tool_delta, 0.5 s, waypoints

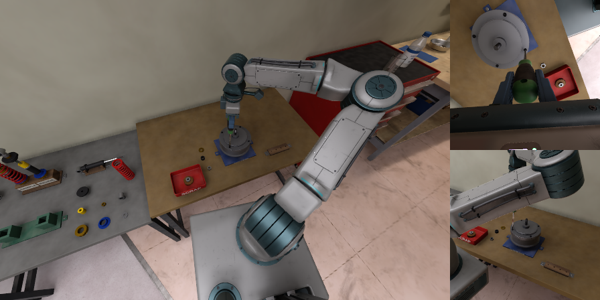R 26 521 496, -2 100 -1, -6 -1 -100, 31. Base. Head -12 55. Camera 797, 0 82 57, 100 0 0

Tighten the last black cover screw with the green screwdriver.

R500501506502500577491 B500500500 E500500
